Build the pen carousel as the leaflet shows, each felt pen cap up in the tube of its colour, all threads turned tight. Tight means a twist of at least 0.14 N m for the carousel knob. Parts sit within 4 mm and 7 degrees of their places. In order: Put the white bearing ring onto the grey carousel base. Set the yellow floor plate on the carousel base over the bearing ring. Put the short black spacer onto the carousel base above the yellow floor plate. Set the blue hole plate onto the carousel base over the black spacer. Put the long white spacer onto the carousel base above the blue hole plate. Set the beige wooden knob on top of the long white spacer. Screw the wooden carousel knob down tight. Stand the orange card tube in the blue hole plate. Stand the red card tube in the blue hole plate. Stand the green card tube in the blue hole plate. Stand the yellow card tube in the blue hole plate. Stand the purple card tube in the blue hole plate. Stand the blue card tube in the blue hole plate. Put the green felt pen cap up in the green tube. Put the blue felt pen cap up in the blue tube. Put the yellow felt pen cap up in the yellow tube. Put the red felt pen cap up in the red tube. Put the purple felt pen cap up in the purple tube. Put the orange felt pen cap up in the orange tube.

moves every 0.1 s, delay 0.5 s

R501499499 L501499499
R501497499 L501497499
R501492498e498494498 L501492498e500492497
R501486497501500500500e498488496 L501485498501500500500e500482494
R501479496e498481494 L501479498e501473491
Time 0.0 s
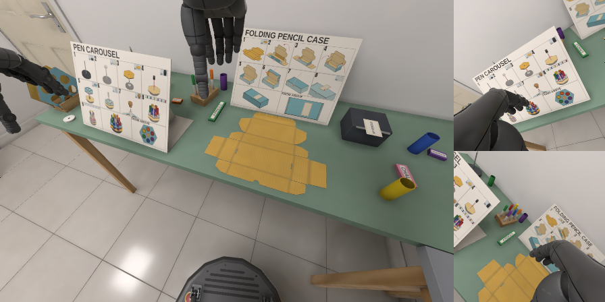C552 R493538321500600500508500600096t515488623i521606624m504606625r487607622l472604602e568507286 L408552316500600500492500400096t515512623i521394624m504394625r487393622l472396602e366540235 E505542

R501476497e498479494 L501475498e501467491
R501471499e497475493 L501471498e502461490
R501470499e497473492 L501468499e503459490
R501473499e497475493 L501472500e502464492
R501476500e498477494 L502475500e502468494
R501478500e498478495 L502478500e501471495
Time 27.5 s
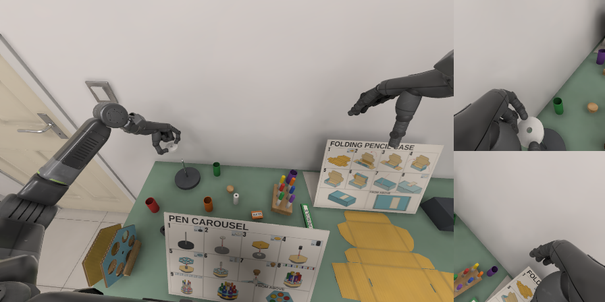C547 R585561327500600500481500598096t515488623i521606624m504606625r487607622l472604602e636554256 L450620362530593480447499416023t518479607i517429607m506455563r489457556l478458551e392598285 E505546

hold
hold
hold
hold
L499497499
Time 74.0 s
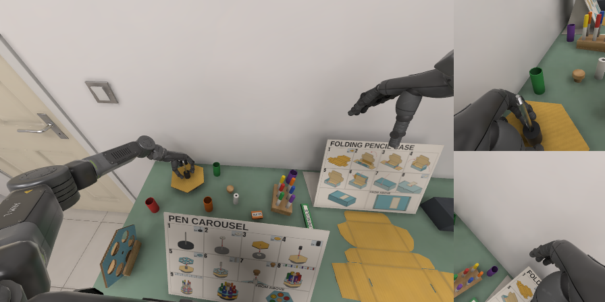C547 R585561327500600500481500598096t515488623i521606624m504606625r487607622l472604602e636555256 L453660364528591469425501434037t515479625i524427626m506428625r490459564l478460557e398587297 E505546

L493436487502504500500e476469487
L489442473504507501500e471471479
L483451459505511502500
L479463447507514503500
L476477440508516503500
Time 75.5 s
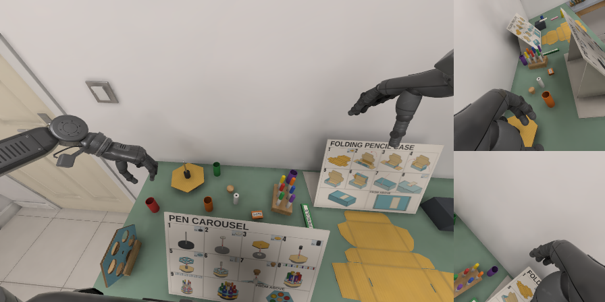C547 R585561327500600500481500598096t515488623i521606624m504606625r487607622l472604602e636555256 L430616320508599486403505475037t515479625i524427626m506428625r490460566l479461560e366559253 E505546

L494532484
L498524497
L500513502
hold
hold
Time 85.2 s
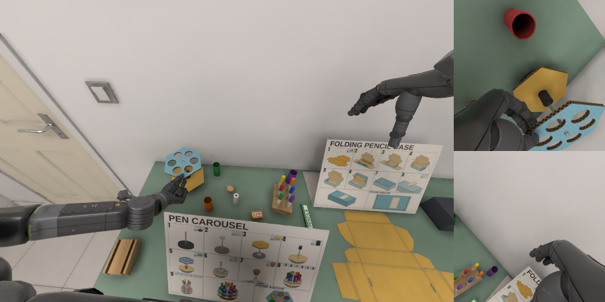C547 R585561327500600500481500598096t515488623i521606624m504606625r487607622l472604602e636555256 L455641344537500593503400499002t514462625i523445625m505445626r490457556l478459551e377584273 E505546

Lt500495499i500502500m500503499
Lt500501500i500499500m500499500
Li500499500
Lt500501500i500498500m500498500
Lt500502500i500497500m500497500
Lt500506500i500494500m500494500r500501501l500501501
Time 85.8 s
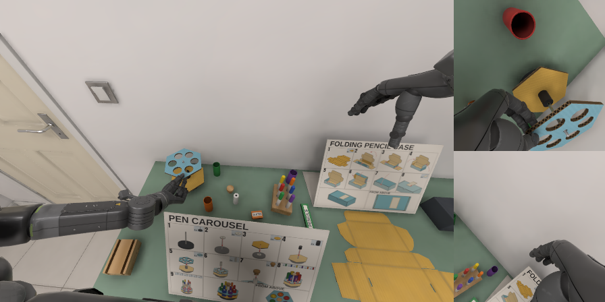C547 R585561327500600500481500598096t515488623i521606624m504606625r487607622l472604602e636555256 L455642345537500593503400499003t514462625i523445625m506445625r490457556l478459551e377584273 E505546

Lt500506499i500494500m500494500r500500503l501502503
Li500496500r500502506l500502505
Li500499500r500501503
L500500500t501500500r500503504l500500502
L500506500499500498500m501500499r500502503l501500502
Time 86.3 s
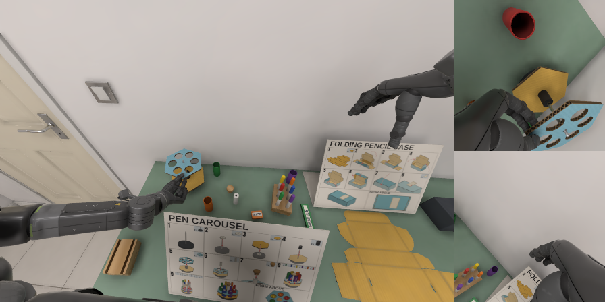C547 R585561327500600500481500598096t515488623i521606624m504606625r487607622l472604602e636555256 L455642345537500593503400499009t514465625i524441625m506442626r490457556l478459551e377584273 E505546

L500512499497500497500r500501503
L500518499493500497500r500500502l500500502
L500521501489500498500l500500502
L499521502489500498500r500499501
L499519501490500498500r500499501l501500501
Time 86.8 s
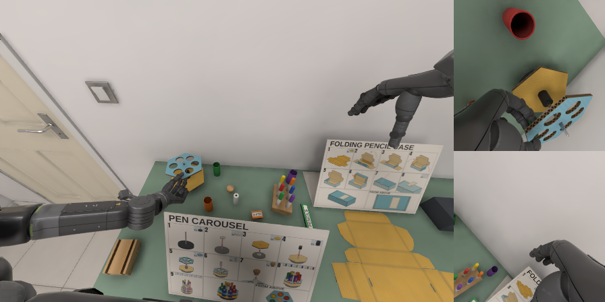C547 R585561327500600500481500598096t515488623i521606624m504606625r487607622l472604602e636555256 L455642345537500593502400499019t515470624i524437625m506436626r490460563l478461556e377584273 E505546

L500516500491500499500
L500512500493500499500l500500501
L500508500
hold
hold
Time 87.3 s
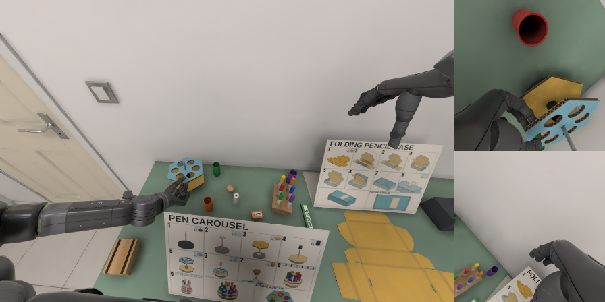C547 R585561327500600500481500598096t515488623i521606624m504606625r487607622l472604602e636555256 L455652345537511592498401512018t515470624i524437625m507437625r490460565l479461559e379585275 E505546

hold
L501499487t500506500i500494500m500494500
L503496477t500510500i500490500m500490500
L503483477
L501466487e491482496
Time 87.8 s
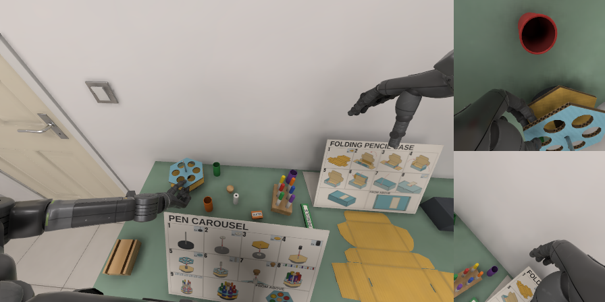C547 R585561327500600500481500598096t515488623i521606624m504606625r487607622l472604602e636555256 L455657345537517591496402520018t515470624i524437625m507437625r490460566l478461560e380585277 E505546

L501448496500499500500
L503439500498497499500
L512439504493489496500
L521448506488481493500
L529463507484475491500
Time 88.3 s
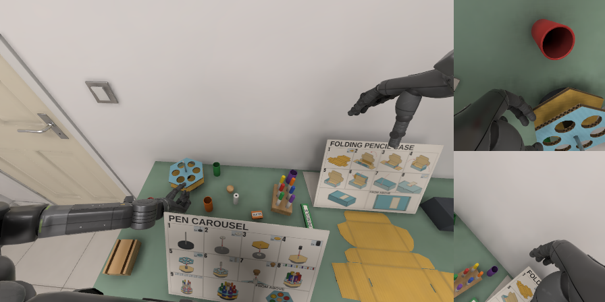C547 R585561327500600500481500598096t515488623i521606624m504606625r487607622l472604602e636555256 L456653339537517591496402520037t515479624i524427625m507427625r490460566l478461560e377582274 E505546

L533477508481473491500
L536488507479472490500
L537494505477472489500
L537500502475474488500
L538503500474476488500
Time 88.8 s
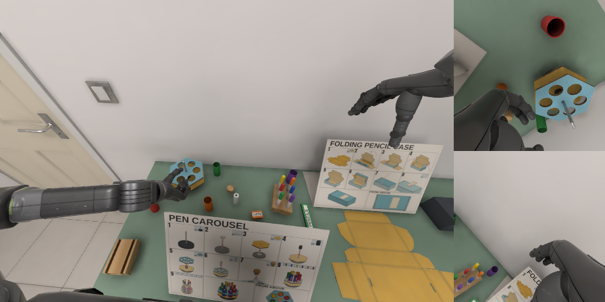C547 R585561327500600500481500598096t515488623i521606624m504606625r487607622l472604602e636555257 L461626340522526594486405529038t515480624i524427625m507427625r490460566l478461560e380575284 E505546

L538507499472479488500e538507523
L539510498471481488500
L540514497470484487500
L540518495468486487500
L540523495467488486500
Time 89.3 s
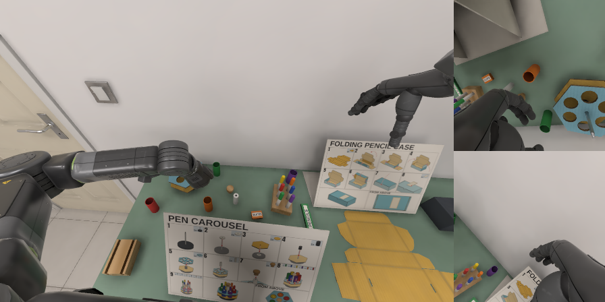C547 R585561327500600500481500598096t515488623i521606624m504606625r487607622l472604602e635555256 L478624341489560579452427548038t515480624i524427625m507427625r490460566l478461560e401579303 E505546

L538528495468490487500
L531537495474493489500
L522543495481496492500
L511540497490498495500
L503532498
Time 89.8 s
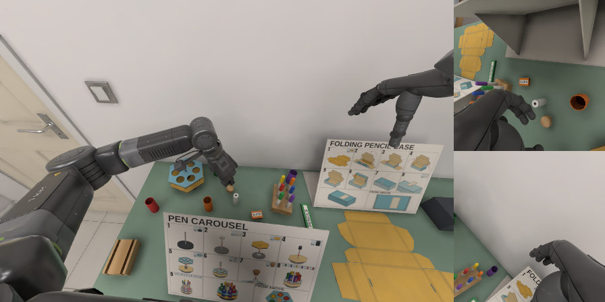C547 R585561327500600500481500598096t515488623i521606624m504606625r487607622l472604602e635555256 L498632339487593534425468558038t515480624i524427625m507427625r490460566l478461560e419587310 E505546

L499518499
hold
L499499500
hold
hold
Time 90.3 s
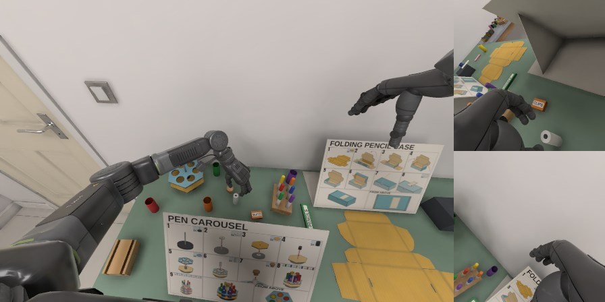C547 R584561327500600500481500598096t515488623i521606624m504606625r487607622l472604602e635555256 L510650336500600499417500556038t515480624i524427625m507427625r490460566l478461560e430599307 E505546

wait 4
L498507499
L498517499
L499523498
L500521499
L499513499
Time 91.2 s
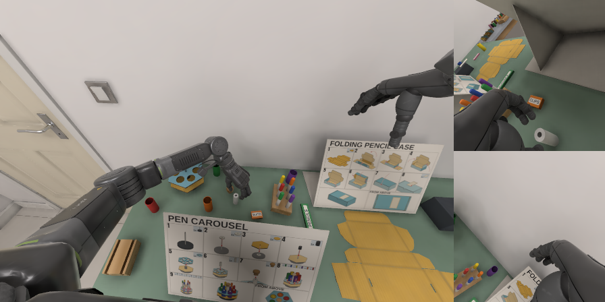C547 R584561327500600500481500598096t515488623i521606624m504606625r487607622l472604602e635555256 L510654336500600500417500556038t515480624i524427625m507427625r490460566l478461560e430599307 E505546

hold
hold
hold
Lt500495500i500504500m500504500
hold
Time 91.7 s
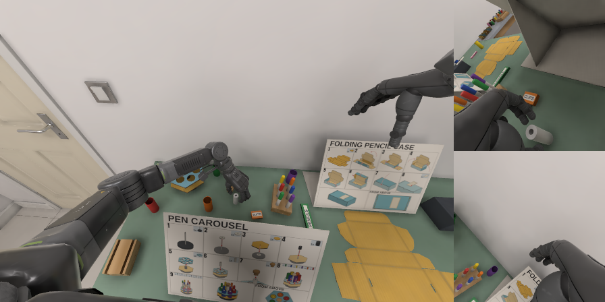C547 R584561327500600500481500598096t515488623i521606624m504606625r487607622l472604602e635555256 L510662336500600500417500556038t515480624i524427625m507427625r490460566l478461560e433603305 E505546

Lt500495500i500504500m500504500
Lt500496500i500504500m500504500
Lt500496500i500504500m500504500
Lt500496500i500504500m500504500
Lt500496500i500504500m500504500
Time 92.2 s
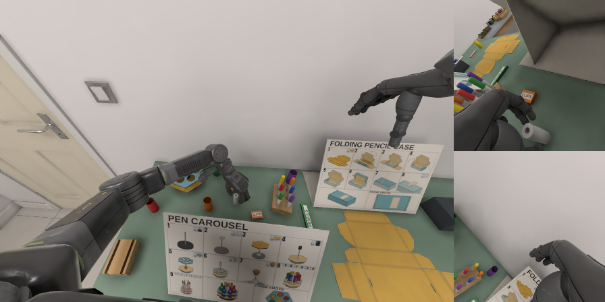C547 R584561327500600500481500598096t515488623i521606624m504606625r487607622l472604602e635555256 L510663336500600500417500556032t515476624i524430625m507430625r490460566l478461560e432603305 E505546

Lt500496500i500504500m500504500
Lt500496500i500504500m500504500
Lt500501500i500505500m500499500
Li500505500m500499500
Lt500495498i500501499m500502499
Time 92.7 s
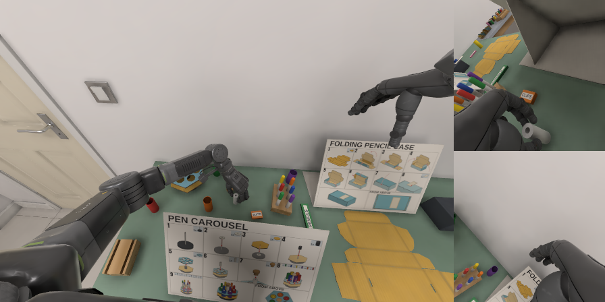C547 R584561327500600500481500598096t515488623i521606624m504606625r487607622l472604602e635555256 L510663336500600500417500556020t515470624i524436625m506436625r490460566l478461560e432603305 E505546

Lt501488497i499501499m500505499r500500498l500500498
Lr500500497l501500497
Lt501493499
Lt501493498i499504498m499505498r500500497l501499497
L499493499t501491498i499505499m499506498r500500497
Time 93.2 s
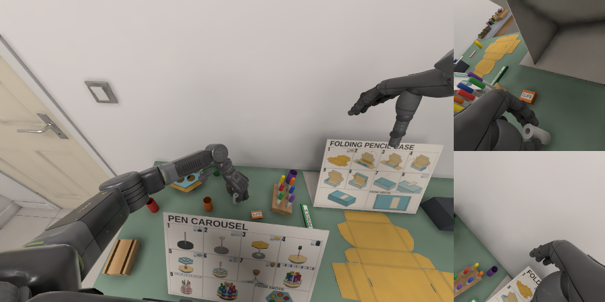C547 R584561327500600500481500598096t515488623i521606624m504606625r487607622l472604602e635555256 L510663336500600500417500556017t515470624i524440626m507437625r490460566l478461560e432603305 E505546

L499481499r500500497l500500498e495490505
L494468502500499500500t500490497i500505499r500500497l500500498
L484459507500498500500l500500498
L471456514500496500500r500499497l500499498
L459457519500495500500t501489497i499505498l500499498
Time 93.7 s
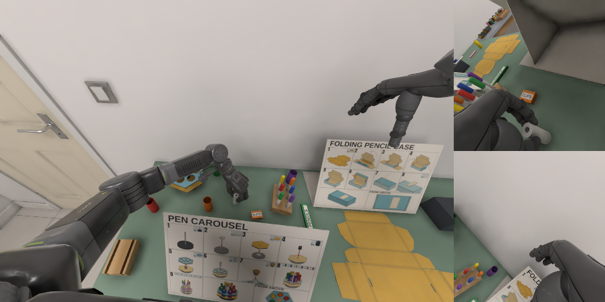C547 R584561327500600500481500598096t515488623i521606624m504606625r487607622l472604602e635555256 L510662336500600500417500556015t516468624i523439625m506438625r490460562l479460555e432603305 E505546

L451460523500494500500m500506497
L448463524499493500500t501487496i499506498m500507497r499499499l500499499
L448464525499493500500e471478498
L447463526500493500500r499499499e473476498
L448463526500493500500r500499499e477477498
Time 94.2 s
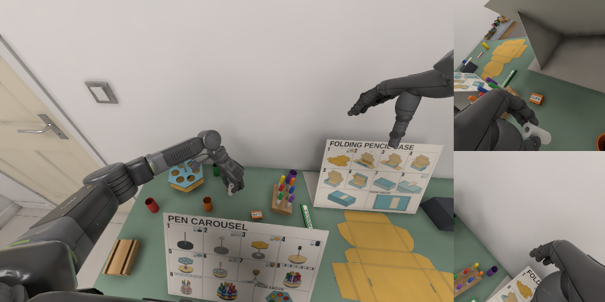C547 R584562327500600500481500598096t515488623i521606624m504606625r487607622l472604602e635555256 L500644341500600500415500552014t515467624i524440625m506438625r491459557l479459552e422595307 E505546

L447464525500493500500e480478497
L447468525500493500500
L448475525500493500500
L457491520500495501500
L475510511500497501500
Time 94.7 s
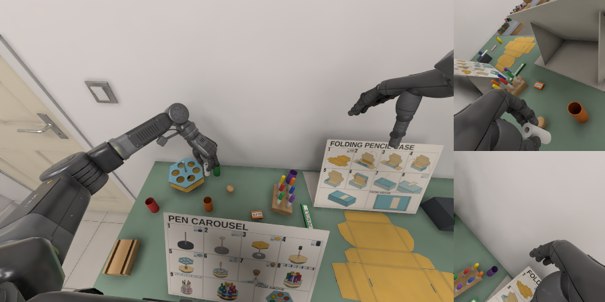C547 R585561327500600500481500598096t515488623i521606624m504606625r487607622l472604602e636555256 L475626353500600500409500542014t515467624i524440625m506438625r490458556l478458551e408584306 E505546

L490518503
L498512500
hold
hold
hold
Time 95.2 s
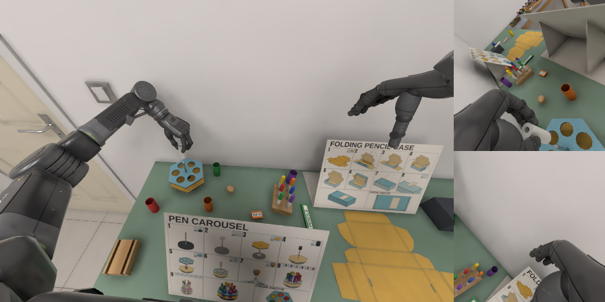C547 R585562327500600500481500598096t515488623i521606624m504606625r487607622l472604602e636555256 L454619363500600500405500533014t515467624i524440625m506438625r490457556l478458551e403578305 E505546

hold
hold
L499500499501500499500
L499502499501500498500
L498503498501500498500
L499503498501500498500
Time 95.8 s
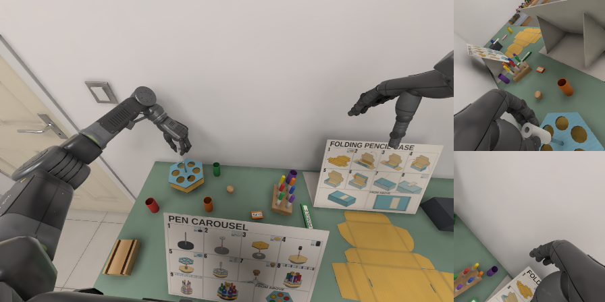C547 R585562327500600500481500598096t515488623i521606624m504606625r487607622l472604602e636555256 L453622364500600500405500532014t515467624i524440625m506438625r490457556l478458551e403579304 E505546

L499503499
L500505499
L500505499
L500505499
L500505499
L499506499
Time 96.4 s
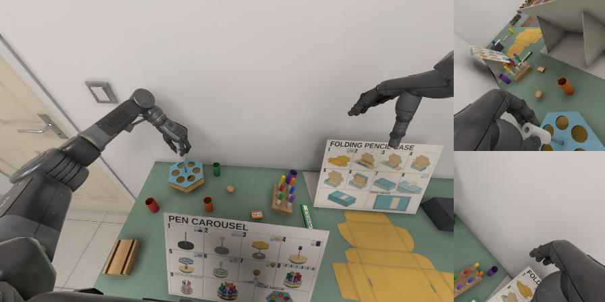C547 R585562327500600500481500598096t515488623i521606624m504606625r487607622l472604602e636555256 L453624364503600502405502532014t515467624i524440625m506438625r490457556l478458551e402581303 E505546

L499506499
L499505499
L500505499
L500504499
L499498499
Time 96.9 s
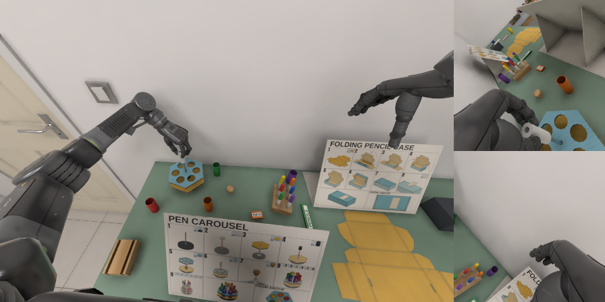C547 R585562327500600500481500598096t515488623i521606624m504606625r487607622l472604602e636555256 L453627364503600502405502533014t515467624i524440625m506438625r490457556l478458551e403582303 E505546

hold
hold
hold
hold
hold
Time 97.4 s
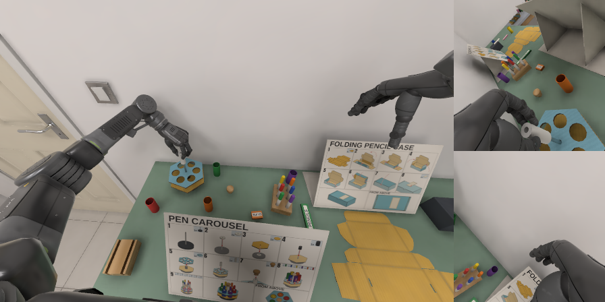C547 R585562327500600500481500598096t515488623i521606624m504606625r487607622l472604602e636555256 L453628364503600502405502532013t515467624i524440625m506438625r490457556l478458551e403583303 E505546

hold
L500498499
L500497499
hold
L499499498
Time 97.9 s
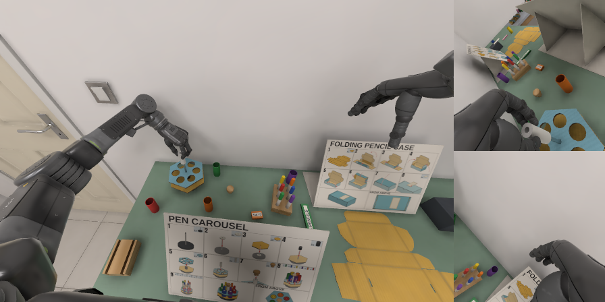C547 R585562327500600500481500598096t515488623i521606624m504606625r487607622l472604602e636555256 L453628364503600502405502532014t515467624i524440625m506438625r490457556l478458551e403583303 E505546

L499502498
L499504499
L500504500
L500499499
hold
L499499499
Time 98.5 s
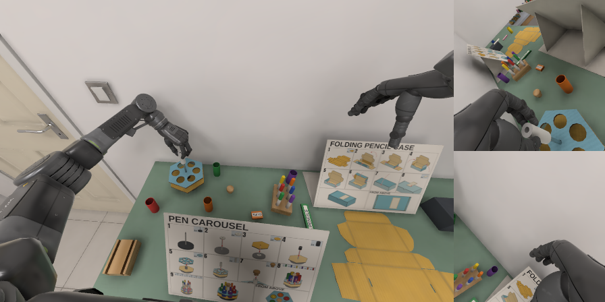C547 R585562327500600500481500598096t515488623i521606624m504606625r487607622l472604602e636555256 L453628363503600502405502532014t515467624i524440625m506438625r490457556l478458551e403583303 E505546

hold
hold
hold
Lt502487497i498506498m500508497
L499497499
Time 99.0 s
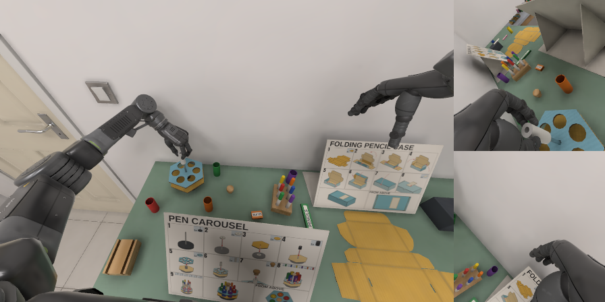C547 R585562327500600500481500598096t515488623i521606624m504606625r487607622l472604602e636555256 L453628364503600502405502532013t515467624i524440625m506438625r490457556l478458551e403583303 E505546

L500496500
L500496500
hold
L499501499
L499503499
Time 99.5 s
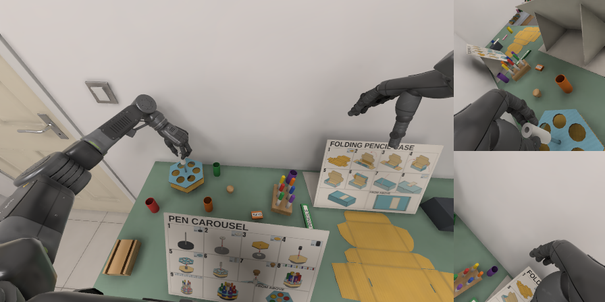C547 R585562327500600500481500598096t515488623i521606624m504606625r487607622l472604602e636555256 L453628364503600502405502532014t515468624i524440625m506438625r490457556l478458551e403583303 E505546

L499505499
L500504499
Lt500486495m500507497
hold
hold
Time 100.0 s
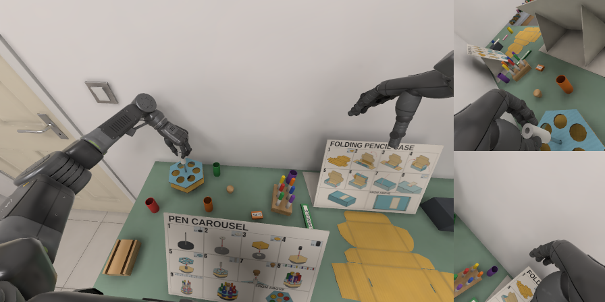C547 R585562327500600500481500598096t515488623i521606624m504606625r487607622l472604602e636555256 L453628364503600502405502532014t516468625i523440625m506439625r490457556l478458551e403583303 E505546

hold
hold
hold
L499499498
hold
